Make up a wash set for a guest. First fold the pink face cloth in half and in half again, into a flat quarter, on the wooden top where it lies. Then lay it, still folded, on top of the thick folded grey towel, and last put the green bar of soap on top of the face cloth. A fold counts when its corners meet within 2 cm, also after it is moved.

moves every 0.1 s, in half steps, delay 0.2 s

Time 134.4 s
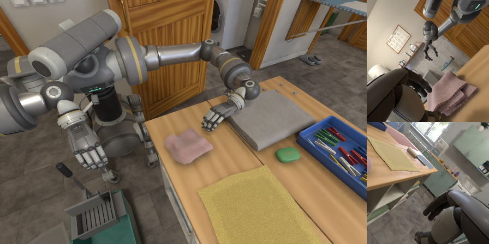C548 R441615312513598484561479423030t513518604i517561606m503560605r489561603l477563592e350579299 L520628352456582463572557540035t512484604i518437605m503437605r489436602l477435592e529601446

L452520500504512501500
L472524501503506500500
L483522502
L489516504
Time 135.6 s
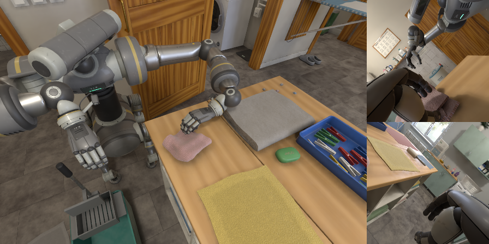C548 R441615312513598484561479423030t513518604i517561606m503560605r489561603l477563592e350579299 L504635357453583471576555535034t512484604i518437605m503437605r489436602l477435592e528601450

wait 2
L502498501
L514486501499500502500t502506500i500497500m500497500r500497500l500497500
L533472500499498502500t502510499i500494500m500494500r500494500l501495500
L551468494500494500500t500509499m500494500r500494500
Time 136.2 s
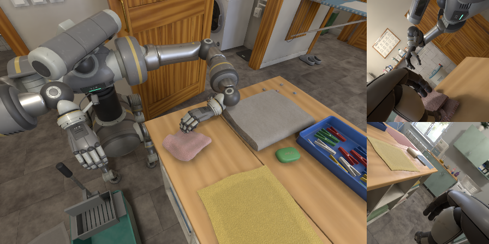C548 R441615312513598484561479423030t513518604i517561606m503560605r489561603l477563592e350579299 L504634357453583471576555535035t512484605i518437605m503437605r489436602l477435592e528601450

L565474485501492498500t499503500l500496500
L574484477501492498500t499499500
L572492470
L544496479
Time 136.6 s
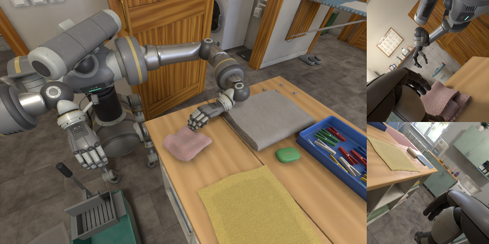C548 R441615312513598484561479423030t513518604i517561606m503560605r489561603l477563592e350579299 L514629356454583469574555538050t513493604i518431605m503431605r489430602l477429592e528601448

hold
hold
L500500500
L496502502t500498500i500502500m500502500r500502500l500501500
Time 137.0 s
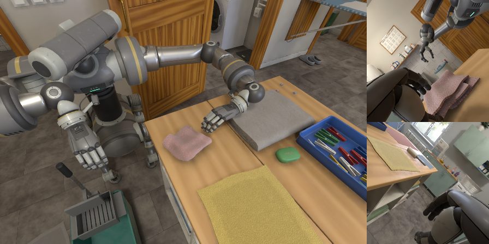C548 R441615312513598484561479423030t513518604i517561606m503560605r489561603l477563592e350579299 L524627352455583468574555539048t513491604i518431605m503430605r489430602l477428592e530601442

L468504521503500500500i500501500m500501500r500504500l500504500
L441504540506502499500t500493500i500503500m500502500
L429506548507502501500t500499500i500501500r500501500l500500499
L430508547507502501500t500499500i500501500r500501500l500501500
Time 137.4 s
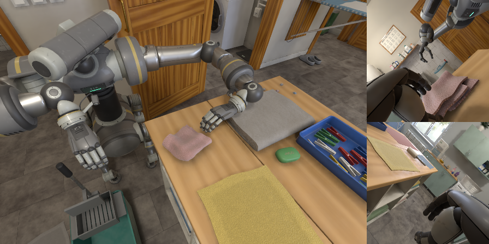C548 R441615312513598484561480423030t513518604i517561606m503560605r489561603l477563592e350579299 L520628355455584470574554540046t513490604i518432605m503431605r489433602l477431592e528601448

L442510535504502501500t500495500i500504500m500503500
L456512521503502502500t500499500i500501500m500501500
L471516505502502501500t500494500i500503500m500502500
L483518492t500502500i500499500
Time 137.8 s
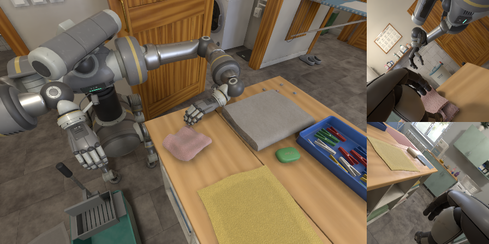C548 R441615312513598484561479423030t513518604i517561606m503560605r489561603l477563592e350579299 L506630363454585474574553541039t513485604i518435605m503434605r489434602l477432592e525601457

L488516486
L490512487
L490506487m500499500
L491502488
